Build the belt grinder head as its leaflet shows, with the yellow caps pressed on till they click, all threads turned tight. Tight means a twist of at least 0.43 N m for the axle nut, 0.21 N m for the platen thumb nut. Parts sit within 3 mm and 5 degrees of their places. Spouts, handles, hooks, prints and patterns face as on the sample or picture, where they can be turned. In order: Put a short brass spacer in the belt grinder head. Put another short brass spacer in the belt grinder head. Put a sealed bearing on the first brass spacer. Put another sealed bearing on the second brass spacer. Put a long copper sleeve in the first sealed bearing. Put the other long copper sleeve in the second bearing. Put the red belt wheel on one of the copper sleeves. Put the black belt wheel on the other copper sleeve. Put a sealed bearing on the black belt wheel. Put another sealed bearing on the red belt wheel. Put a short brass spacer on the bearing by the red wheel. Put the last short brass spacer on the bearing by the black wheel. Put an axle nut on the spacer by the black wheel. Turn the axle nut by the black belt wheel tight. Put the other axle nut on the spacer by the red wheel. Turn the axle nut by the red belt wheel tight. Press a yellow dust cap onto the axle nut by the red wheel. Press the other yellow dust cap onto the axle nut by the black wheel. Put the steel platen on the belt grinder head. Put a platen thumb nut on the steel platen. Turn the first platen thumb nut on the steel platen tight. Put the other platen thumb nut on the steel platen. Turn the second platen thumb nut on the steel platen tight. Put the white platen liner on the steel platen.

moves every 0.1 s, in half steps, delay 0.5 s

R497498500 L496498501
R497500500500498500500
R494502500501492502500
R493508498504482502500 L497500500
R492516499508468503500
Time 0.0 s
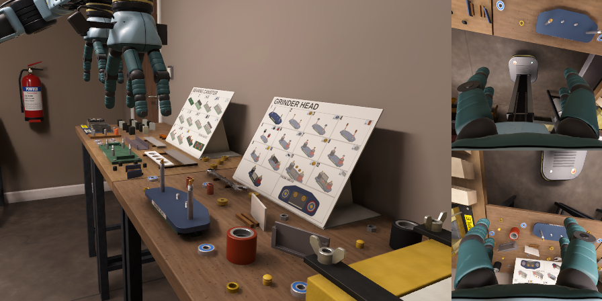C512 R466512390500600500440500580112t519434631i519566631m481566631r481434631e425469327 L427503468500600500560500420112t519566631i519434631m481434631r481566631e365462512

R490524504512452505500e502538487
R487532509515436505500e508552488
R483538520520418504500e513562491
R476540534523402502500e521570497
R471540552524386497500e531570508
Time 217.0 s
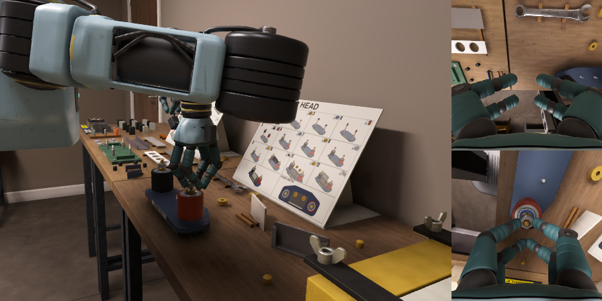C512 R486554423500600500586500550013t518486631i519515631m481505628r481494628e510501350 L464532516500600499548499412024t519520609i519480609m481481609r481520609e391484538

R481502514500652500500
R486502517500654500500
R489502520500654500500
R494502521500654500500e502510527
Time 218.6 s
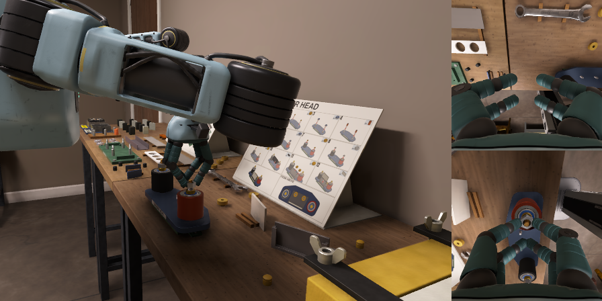C512 R483554431500600500404500474013t518486631i519515631m481505628r481494628e510509360 L464532517501600499548499412024t519520609i519480609m481481609r481520609e391484538

hold
hold
hold
R499502498500502500500
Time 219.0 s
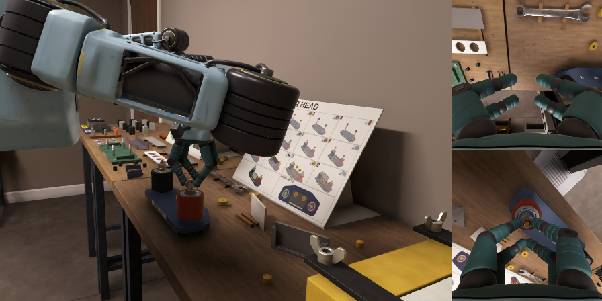C512 R486554431500600500413500549013t518486631i519515631m481505628r481494628e509511359 L464532516500600499548499412024t519520609i519480609m481481609r481520609e391484538

hold
R499502498500498500500t500507497i500487495m500493497r500507497
R497502497500496500500t499500500i500501500m500499500r500499500
R494502500500478500500t500498500i500502500m500502500r500498500
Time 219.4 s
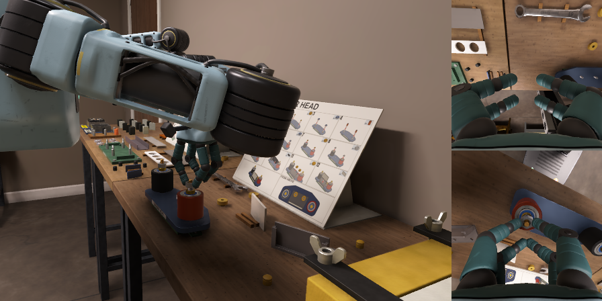C512 R487554430500600500423500564013t518486631i519515631m481505628r481494628e509511358 L464532516500600499548499412024t519520609i519480609m481481609r481520609e391484538

R491502502500450500500t500496500i500504500m500504500r500496500
R487500503502416499500t501494500i500505500m500510501r500492501
R481498503502386499500t501494500i500505500m500511502r500490502
R477498501500368500500t500498500i500503500m500510502r500491502
R477500498500358500500i500501500m500507502r500493502
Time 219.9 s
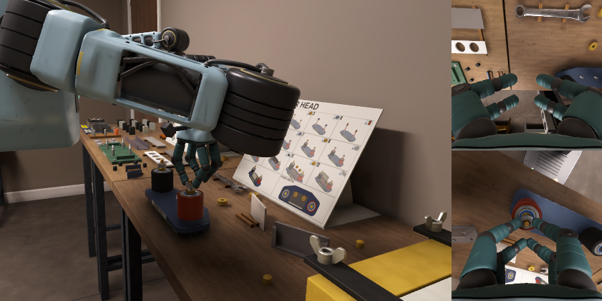C512 R487554430500600500422500563015t518484631i519516631m481506628r481493628e509511358 L464532516500600499548499412024t519520609i519480609m481481609r481520609e391484538

R479500494500354500500t500501500m500505501
R480500489500352500500m500503501
R481500485500352500500
R483498480500352500500r500499500
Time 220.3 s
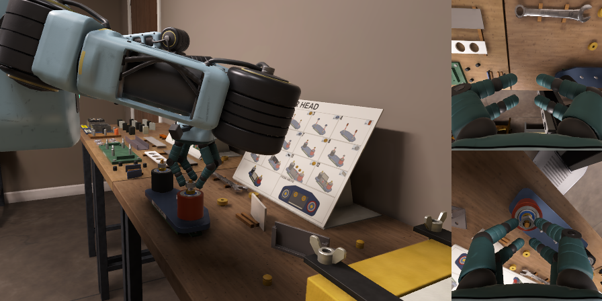C512 R485555431500600500402500520026t519478631i519521631m481515629r481485629e509510360 L464532516500600499548499412024t519520609i519480609m481481609r481520609e391484538

R487498479500352500500
R490500477500352500500
R496500477500352500500
R500500476500352500500
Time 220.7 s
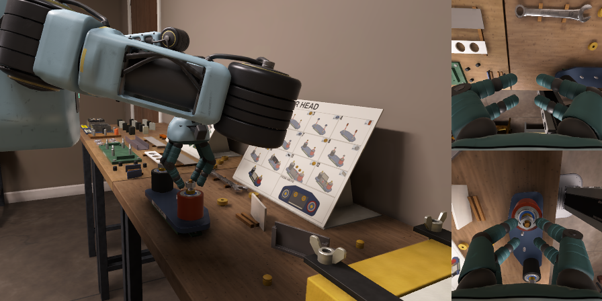C512 R481555430500600500419500442026t519479631i519521631m481520631r481480631e510508360 L464532516500600499548499412024t519520609i519480609m481481609r481520609e391484538

R504500478500352500500
R510500478500352500500e499478474
R513500481500352500500
R518498484500352500500
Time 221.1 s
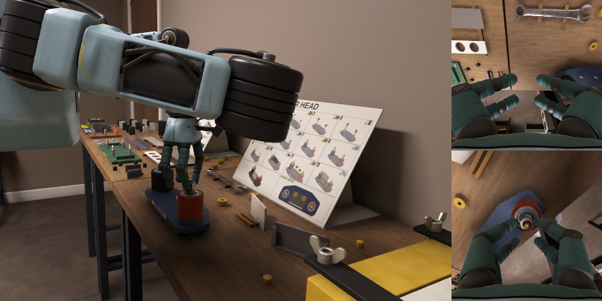C512 R480555427500600500489500401026t519479631i519521631m481521631r481479631e510506357 L464532516500600499548499412024t519520609i519480609m481481609r481520609e391484538

R519500489500352500500
R520498493500352500500
R520500499500352500500
R521500503500352500500
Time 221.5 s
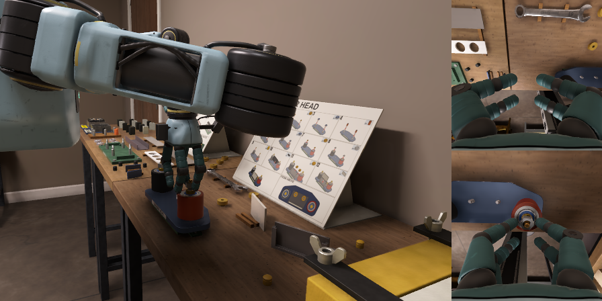C512 R481555424500600500566500425026t519479631i519521631m481521631r481479631e510503353 L464532516500600499548499412024t519520609i519480609m481481609r481520609e391484538

R519500507500352500500
R518500511500352500500
R513498512500360500500
R509498513500376500500
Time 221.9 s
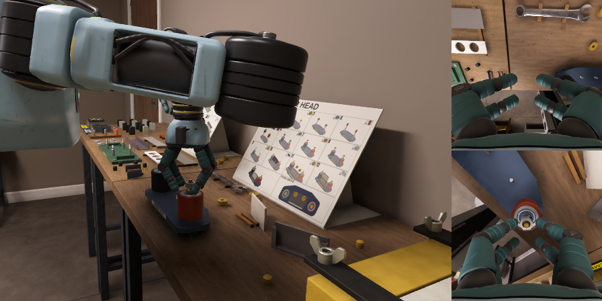C512 R484555422500600500600500498026t519479631i519521631m481521631r481479631e510502350 L464532516500600499548499412024t519520609i519480609m481481609r481520609e391484538

R504500510500406500500
R502500506500444500500
hold
R499498498502492499500
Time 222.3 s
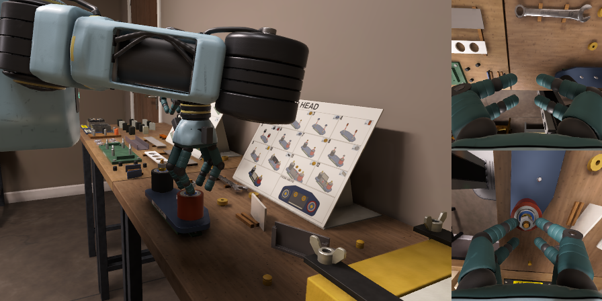C512 R487555424500600500568500573026t519479631i519521631m481521631r481479631e510501351 L464532516500600499548499412024t519520609i519480609m481481609r481520609e391484538

hold
hold
R499500498500494500500t500504500i500495500m500495500r500504500
R500500500500490500500e501492504
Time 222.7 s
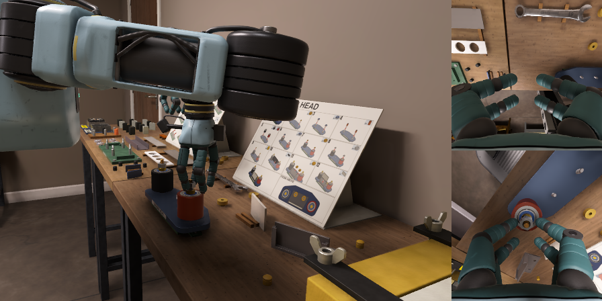C512 R488555426500600500525500597026t519479631i519521631m481521631r481479631e510500352 L464532516500600499548499412024t519520609i519480609m481481609r481520609e391484538

R500500500500488500500t500504500i500495500m500495500r500504500
R500500500500490500500t500504500i500495500m500495500r500504500
Rt500504500i500495500m500495500r500504500
R499500498500494500500t500499500i500499500m500495500r500504500
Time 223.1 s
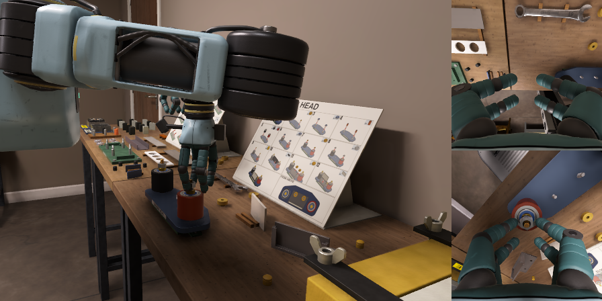C512 R488555426500600500523500597026t519479631i519521631m481521631r481479631e510500352 L464532516500600499548499412024t519520609i519480609m481481609r481520609e391484538

Rt500499500r500504500
R499500498502502499500r500504500
R498500494502528499500t500507498i500489496m500493497r500507497
R495498488500562500500t500513496i500481492m500485493r500514494
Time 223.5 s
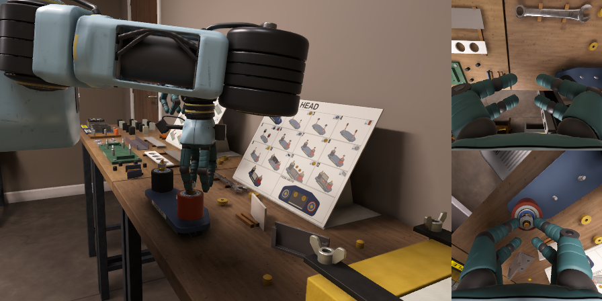C512 R488555426500600500517500599017t519484631i519516632m481515631r481484631e510499352 L464532516500600499548499412024t519520609i519480609m481481609r481520609e391484538

R491498484500600500500t500517493i500475488m500480489r500519490
R487498482500626500500m500484491r500515492
R483498483500642500500
R480498486500648500500
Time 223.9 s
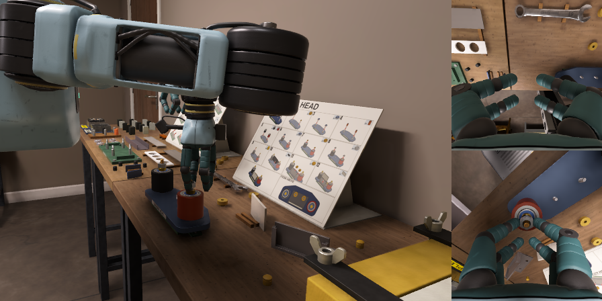C512 R489555426500600500516500599017t519483631i519516632m481511631r481488631e510499352 L464532516500600499548499412024t519520609i519480609m481481609r481520609e391484538

R478500490500652500500
R476500494500652500500
R476498500502652499500e502504506
R477498504502652499500
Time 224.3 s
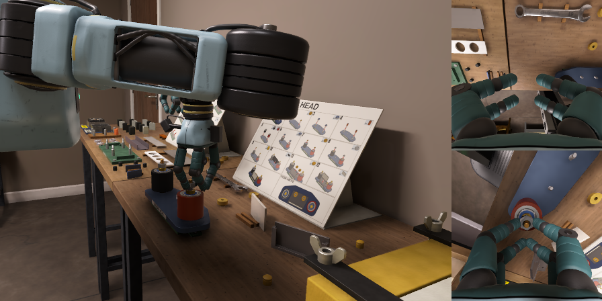C512 R487555424500600500566500576013t519485631i519515631m481505628r481494628e510501350 L464532516500600499548499412024t519520609i519480609m481481609r481520609e391484538

R478498508502652499500
R482500513501652502500
R485500516501652502500
R489498518501652502500
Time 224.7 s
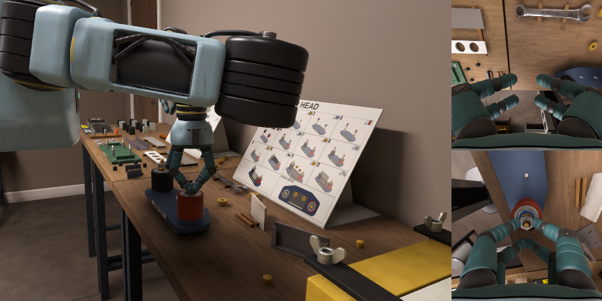C512 R484555422500600500600500501013t518485631i519515631m481505628r481494628e510503351 L464532516500600499548499412024t519520609i519480609m481481609r481520609e391484538

R494498521502652499500
R497498521502652499500
R503500521502652499500
R507500520502652499500
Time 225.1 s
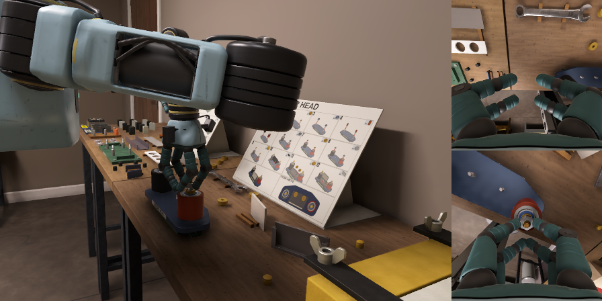C512 R481555424500600500566500425013t518485631i519515631m481505628r481494628e510504354 L464532516500600499548499412024t519520609i519480609m481481609r481520609e391484538

R512498516500652500500
R515498514500652500500
R519498510502652499500e498508504
R521498506502652499500e499506498
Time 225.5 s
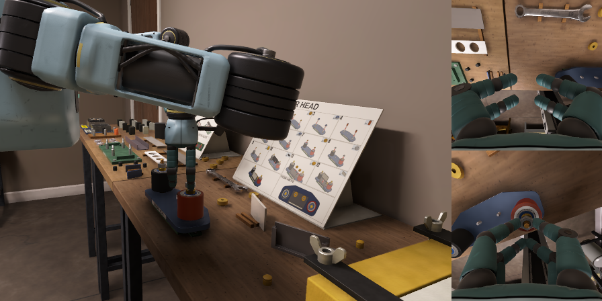C512 R479555427500600500487500401013t518485631i519515631m481505628r481494628e510507358 L464532516500600499548499412024t519520609i519480609m481481609r481520609e391484538

R521498500502652499500
R520498496502648499500
R519498491500634500500
R515498490500614500500
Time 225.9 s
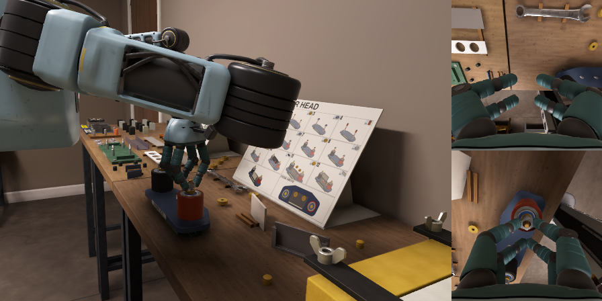C512 R481555430500600500417500445013t518486630i519515631m481505628r481494628e510510360 L464532517500600499548499412024t519520609i519480609m481481609r481520609e391484538

R509498492500576500500
hold
hold
R499498498500504500500
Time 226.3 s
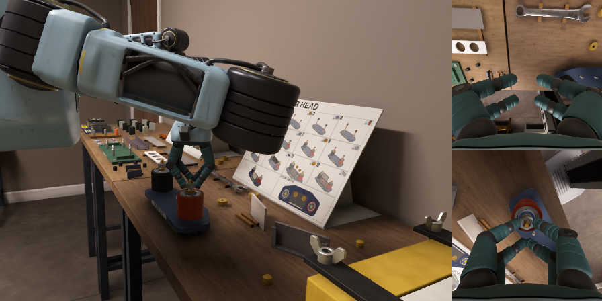C512 R485555431501600500403500526013t518485630i519515631m481505628r481494628e509511359 L464532516500600499548499412024t519520609i519480609m481481609r481520609e391484538

hold
hold
R499498498500496500500t500508497i500487495m500492496r500507496
R497498500500488500500t499500500i500501500m500499500r500499500
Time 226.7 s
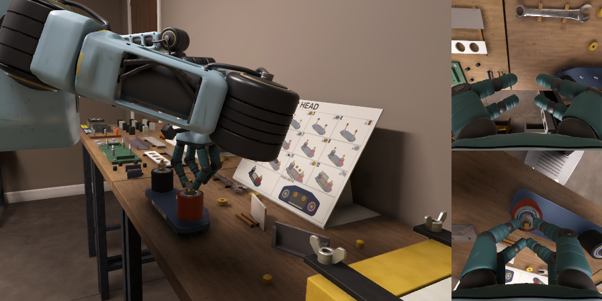C512 R487555430500600500422500563013t518485630i519515631m481505628r481494628e509512358 L464532516500600499548499412024t519520609i519480609m481481609r481520609e391484538

R493498501500464500500t500498500i500502500m500502500r500498500
R489498502500434500500t500496500i500504500m500504500r500496500
R484500503500400500500t500494500i500505500m500511501r500492501
R481500503500374500500t500494500i500505500m500512502r500490502
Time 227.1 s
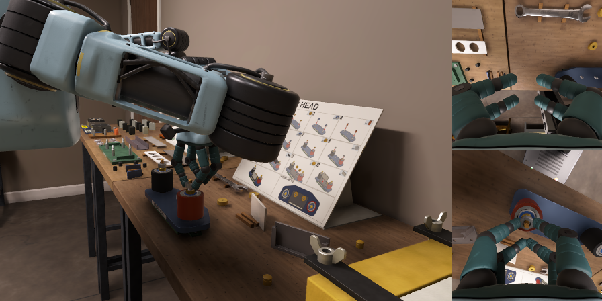C512 R487555430500600500423500563013t518485631i519515631m481505628r481494628e509512358 L464532516500600499548499412024t519520609i519480609m481481609r481520609e391484538

R479500500500360500500t500498500i500503500m500511502r500491502
R476498497500354500500m500507501r500494501
R477500491500352500500m500504501r500496501
R478498487500350500500m500503501
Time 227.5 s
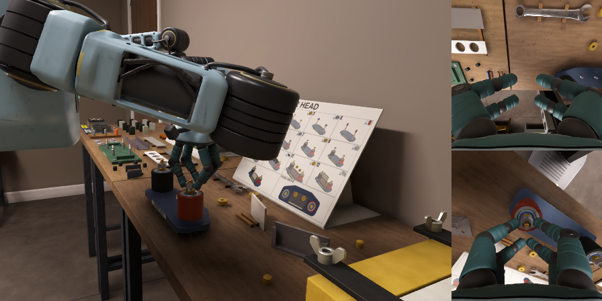C512 R486555431500600500407500537021t518481631i519519631m481509629r481489629e509512359 L464532516500600499548499412024t519520609i519480609m481481609r481520609e391484538

R481500482500350500500
R487500479500350500500e504480483
R490498477500350500500
R495498476500352500500
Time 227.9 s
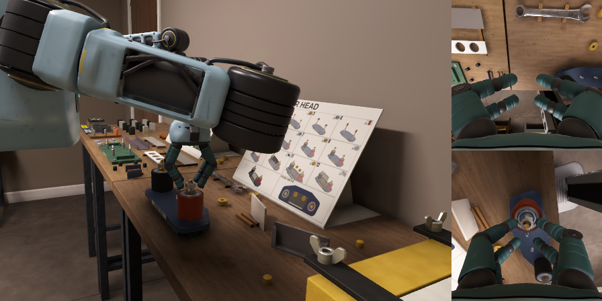C512 R482555431500600500409500459027t518479631i519522632m481519631r481481631e510510360 L464532516500600499548499412024t519520609i519480609m481481609r481520609e391484538

R497498476500352500500
R503500476500352500500
R509500477500350500500i500499500
R513500481500350500500
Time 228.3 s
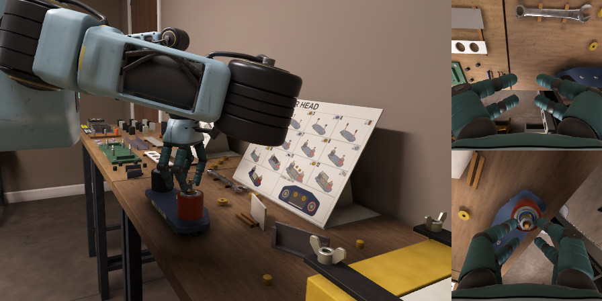C512 R480555428500600500470500404026t518479631i519522632m481521631r481480631e510507358 L464532516500600499548499412024t519520609i519480609m481481609r481520609e391484538

R515498484500350500500
R518498487500350500500
R519500491499350498500e501480483
R520500496499350498500
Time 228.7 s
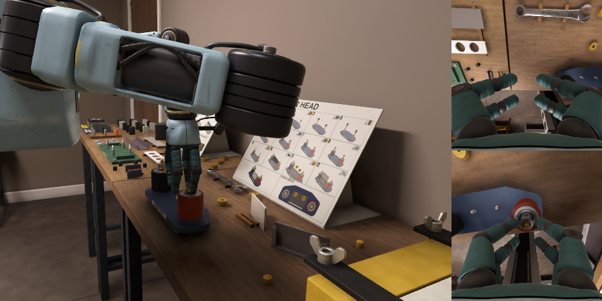C512 R480555424500600500551500414026t518479631i519522632m481521631r481480631e510505354 L464532516500600499548499412024t519520609i519480609m481481609r481520609e391484538

R521500503500350500500
R521500506500350500500
R519498510500350500500
R516498512500354500500
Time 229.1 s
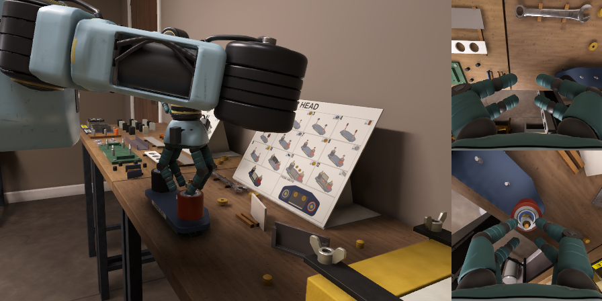C512 R483555422500600500598500481025t518479631i519521631m481521631r481480631e510503351 L464532516500600499548499412024t519520609i519480609m481481609r481520609e391484538

R510498515500368500500
R506500513500388500500
R502500509500424500500
hold
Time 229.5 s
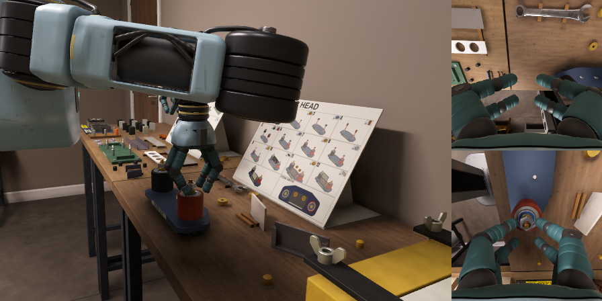C512 R487555423500600500579500561025t518479631i519521631m481521631r481480631e510500350 L464532516500600499548499412024t519520609i519480609m481481609r481520609e391484538

hold
hold
hold
hold
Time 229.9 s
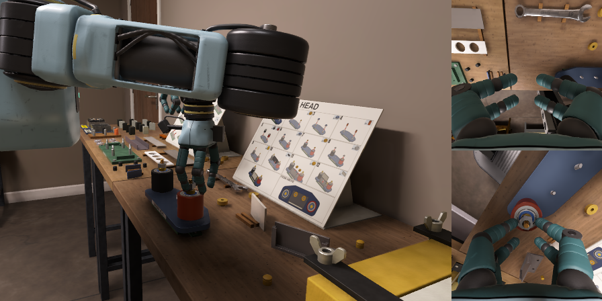C512 R488555426500600500525500597025t518479631i519521631m481521631r481480631e510500352 L464532516500600499548499412024t519520609i519480609m481481609r481520609e391484538

R499498498502494499500t500504500i500494500m500494500r500505500
R500498500502490499500
R500498500500488500500t500504500i500494500r500505500
R500498500500492500500t500504500i500494500m500494500r500505500
R499498498500494500500t500504500i500499499m500494500r500505500
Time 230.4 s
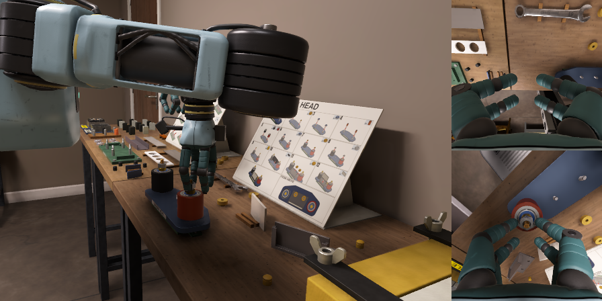C512 R488555426500600500518500598025t518479631i519521631m481521631r481480631e510500352 L464532516500600499548499412024t519520609i519480609m481481609r481520609e391484538

R499500498500494500500t500499500r500505500
R499500498t500503499i500492497m500495498r500504498
R499500498500502500500t500509496i500482493m500488494r500511494
R498500494500530500500t500514494i500475489m500482490r500518490
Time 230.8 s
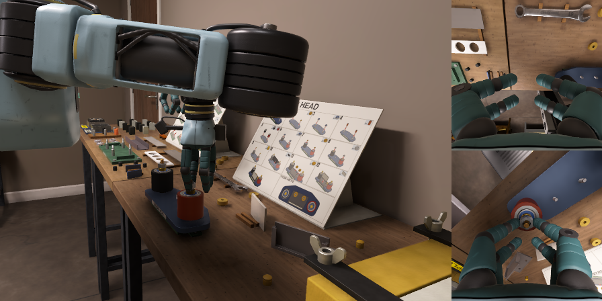C512 R489555426500600500513500599017t518483631i519516632m481515631r481485631e510500353 L464532516500600499548499412024t519520609i519480609m481481609r481520609e391484538

R495500488502562499500t500515494i500476489m500483491r500517491
R491500484502600499500i500476489
R489500481500628500500e497504487
R484500482501644502500e496502490
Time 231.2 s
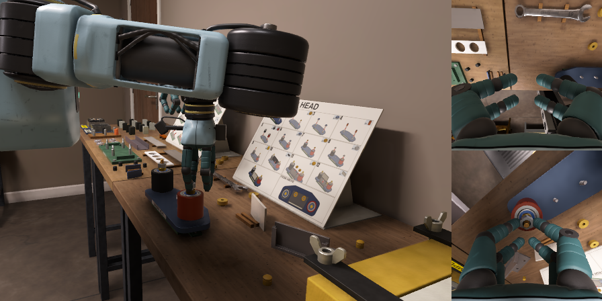C512 R489555426500600500511500599015t518484631i519515631m481508630r481491629e510500353 L464532516500600499548499412024t519520609i519480609m481481609r481520609e391484538

R480500483501650502500
R477500488500652500500
R475500493500652500500
R475500498500652500500
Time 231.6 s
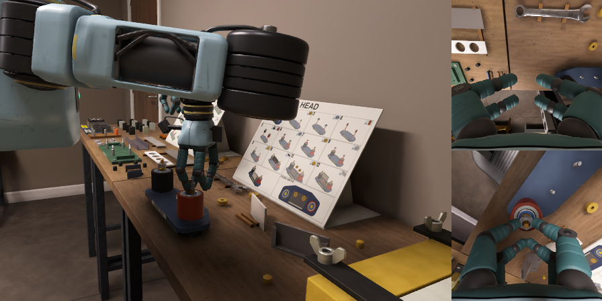C512 R488555424501600500554499584013t518485630i519514631m481505628r481494628e510500351 L464532516500600499548499412024t519520609i519480609m481481609r481520609e391484538

R474500504501654502500
R477500510501654502500
R479500513501654502500
R483500517500652500500
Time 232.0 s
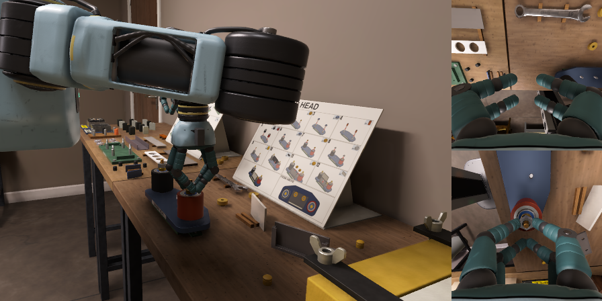C512 R485555422501600500599499515013t518485630i519514631m481505628r481494628e510501350 L464532516500600499548499412024t519520609i519480609m481481609r481520609e391484538

R487500519500652500500e502510527
R493500522502654499500
R498500523502654499500
R503500521502654499500
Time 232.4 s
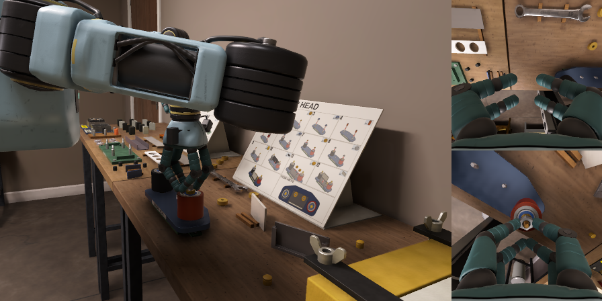C512 R481555423500600500576500434013t518485630i519514631m481505628r481494628e510504352 L464532516500600499548499412024t519520609i519480609m481481609r481520609e391484538

R507500520501652502500
R513500518503654500500
R516500515503654500500
R520500511502654499500
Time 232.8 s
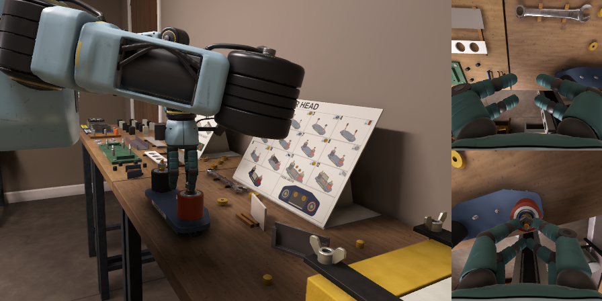C512 R479555427501600500499500400013t518485630i519514631m481505628r481494628e510506357 L464532516500600499548499412024t519520609i519480609m481481609r481520609e391484538

R521500506500652500500
R523500502500652500500e499508496
R523500496502650499500
R520500493502636499500
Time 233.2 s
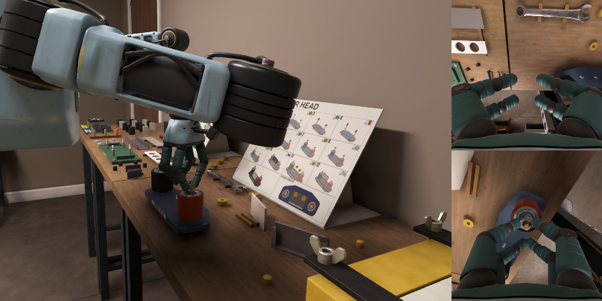C512 R481555430500600500423501436013t518485630i519514631m481505628r481494628e510509359 L464532516500600499548499412024t519520609i519480609m481481609r481520609e391484538

R516500491502614499500
R509498492501576502500
hold
R502500496500516500500
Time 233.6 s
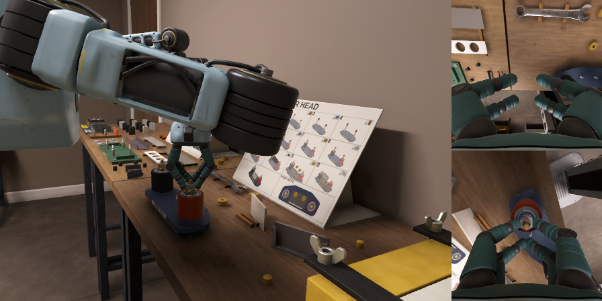C512 R485556431500600500401500516013t518485630i519514631m481505628r481494628e509511359 L464532517500600499548499412024t519520609i519480609m481481609r481520609e391484538

hold
hold
hold
R499498498500496500500t500507497i500487495m500493496r500507497
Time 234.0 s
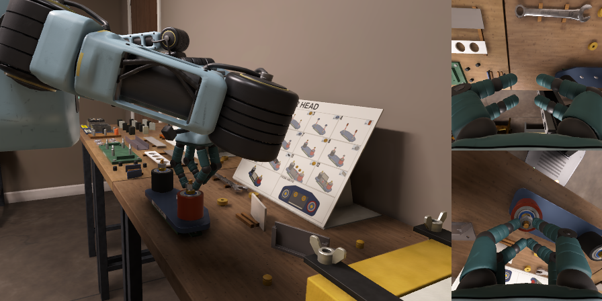C512 R487555430500600500422500562013t518485630i519514631m481505628r481494628e509512358 L464532516500600499548499412024t519520609i519480609m481481609r481520609e391484538

R499498498500488500500t500499500i500499500m500499500r500499500
R494500500500464500500t500498500i500502500m500502500r500498500
R490500501500434500500t500496500i500504500m500504500r500496500
R484500503500400500500t500494500i500506499m500510501r500492501
R479500503500374500500i500506499m500512502r500490502
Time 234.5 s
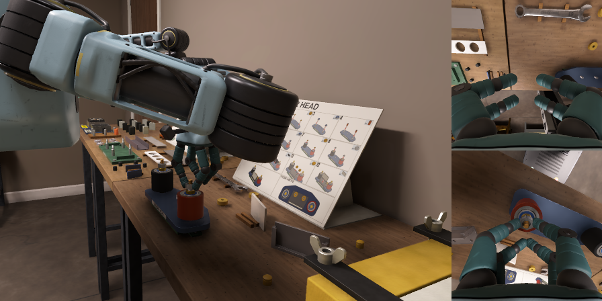C512 R487556430500600500423500564013t518485630i519514631m481505628r481494628e509512358 L464532516500600499548499412024t519520609i519480609m481481609r481520609e391484538

R477498501500360500500t500498500i500504499m500511502r500491502
R476498497500354500500i500501500r500493502
R478498490500354500500m500504501
R480500486500352500500i500499500
